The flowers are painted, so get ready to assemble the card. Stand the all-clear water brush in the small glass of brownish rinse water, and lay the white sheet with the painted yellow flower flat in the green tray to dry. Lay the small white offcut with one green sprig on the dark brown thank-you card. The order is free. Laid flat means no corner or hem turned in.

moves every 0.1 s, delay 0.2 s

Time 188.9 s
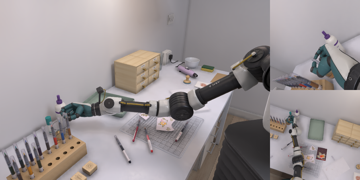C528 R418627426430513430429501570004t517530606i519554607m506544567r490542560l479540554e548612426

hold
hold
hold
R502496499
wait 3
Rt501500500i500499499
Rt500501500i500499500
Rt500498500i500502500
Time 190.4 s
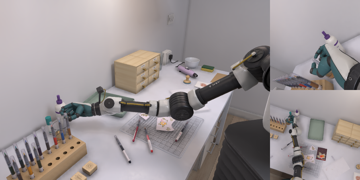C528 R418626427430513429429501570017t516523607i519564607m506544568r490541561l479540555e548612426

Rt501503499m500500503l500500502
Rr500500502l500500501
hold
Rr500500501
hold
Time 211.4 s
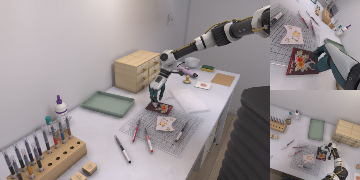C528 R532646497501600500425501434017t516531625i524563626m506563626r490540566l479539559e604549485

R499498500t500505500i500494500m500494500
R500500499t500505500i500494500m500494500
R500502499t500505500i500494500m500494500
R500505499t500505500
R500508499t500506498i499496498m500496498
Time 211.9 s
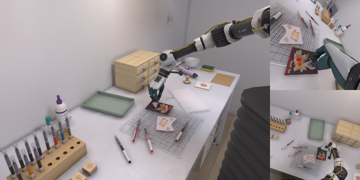C528 R531647498501600500425501434000t515539625i524554626m506554626r490540566l479539559e604551485

R500509498t501512496i498493497m499494497r500501498l500500498
R501510498t502518493i498491496m499491495r500500497
R501509499r500500497l501500497
R501509499r500500497
R500507498r500500497l501500498
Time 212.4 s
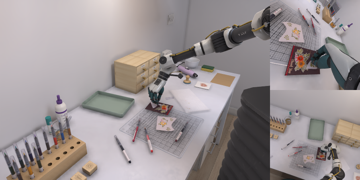C528 R531652498501600500425501434000t515544624i524549625m506549625r490540564l479539558e603559481

R500504498r500500497l500500498
Rr500500497l500500498
Rl500500498
Rr500501497l500501498
Rl500501498
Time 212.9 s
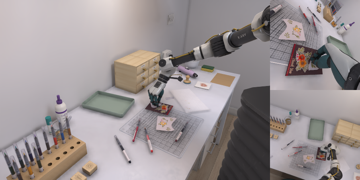C528 R531655498501600500425501434000t515544624i525549625m506549624r491540559l479539554e602561479

hold
R501493499r499501499l500501499
R501485499
R501478497501501500500r499502499l500501499
R502475493502501499500
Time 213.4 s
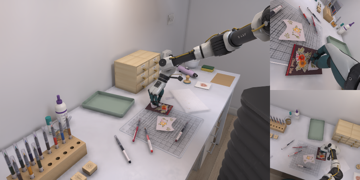C528 R531652498501600500425501434000t515545624i525549625m507549625r490542556l478541551e603558481

R506480482504500497500
R508488470505499497500
R509496460504499498500t501512495i497495498m499495497
R509501455502499499500l500500501e500485503
R509503453500498501500t500506498i498497499m500497499r500501498l500501499e505496501
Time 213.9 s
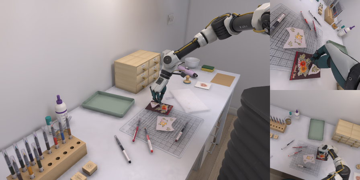C528 R535646485505600507425508434000t515545624i524550625m506550625r490543556l478542551e603538489

R508502453498498502500t501501499i500499499m500499500r500501500l501500500e511505500
R508501454496499503500t501501499i500499500m499500500r500499503l501499502e516513499
R507500458495499503500r500498504l501498504
R506500468495499503500r500499504
R504499477i500498499
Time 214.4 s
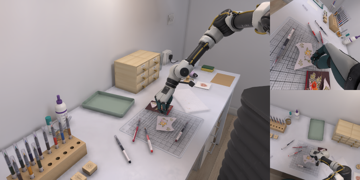C528 R539647461501600502427501432000t515543624i524551626m505550625r490542559l479540553e608539489

R501499487499500501500r500500501
R500499494
hold
Rm500499499
hold
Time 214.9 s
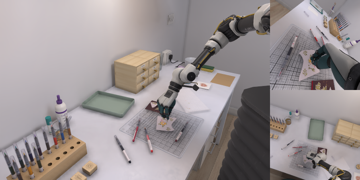C528 R540647457499600499427499432000t515543623i525551625m505550625r490542560l479540554e612543488

hold
hold
R501499497
Rm501499500
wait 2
Rt501500500i500503501m500499500
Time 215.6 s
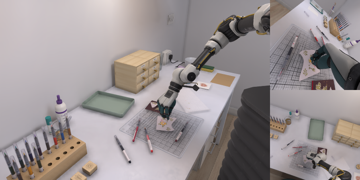C528 R540648457499600499427499432000t515543623i525551625m506550625r490542560l479540554e613543488

Rt500483503i503523503m500509502r500500504l501500502
Rt499456502i502549499m501542502r499505530l502497515
Rt498438493i499566486m499569492r495539553l499514542
Rt501444484i495555479m497565482r494578541l493555545
Rt501462481i496527486m497536483r496575515l489583514
Rt498482487i496507493m499512490r502549491l493565489
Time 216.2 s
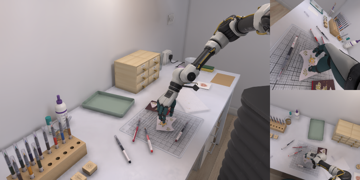C528 R540648457499600499427499432096t515491624i526611621m506606624r486561607l478543588e613543488

Rt499493494i498503496m500504495r503519491l498528483
Rt500498497m500503497r502509494l500508492
R499501498t501499498r501504497l499506493
R499505498
R499510498
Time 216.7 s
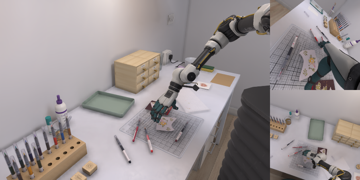C528 R540648457499600500427499432096t515464606i521629607m504630608r487630605l470623586e613545488

R499514497
R499515497
R499514497
R499512498500500500500
R500511499
